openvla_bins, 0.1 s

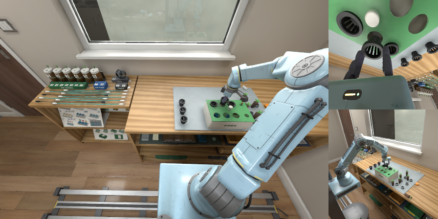R 379 -57 738, -1 63 78, -65 58 -48, 45. Base. Camera 698, 0 -63 -78

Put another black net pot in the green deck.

128 134 135 128 128 128 143 128 128 128
